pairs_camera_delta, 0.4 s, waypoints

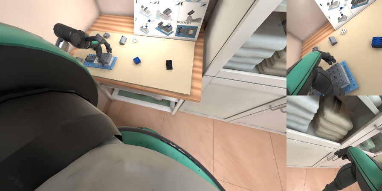R 588 27 327, 7 44 89, 69 -67 27, 96, tips 15 -12 123, 21 106 124, 4 106 125, -13 107 122, -28 104 102. L -206 -217 574, 10 44 89, -21 88 -42, 76, tips 14 -1 124, 24 -92 126, 6 -93 126, -10 -41 58, -22 -41 53. Base. Camera 465, -8 -44 -90

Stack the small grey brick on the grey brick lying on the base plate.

R: position x=+0 y=+0 z=+0 thumb thumb_x=+0 thumb_y=+0 thumb_z=+0 | L: position x=-2 y=-8 z=-17 grip=+1 thumb thumb_x=+0 thumb_y=+0 thumb_z=+0 index index_x=+0 index_y=-1 index_z=+0 middle middle_x=+0 middle_y=+0 middle_z=+0 ring ring_x=+0 ring_y=+1 ring_z=+6 little little_x=+1 little_y=+1 little_z=+6
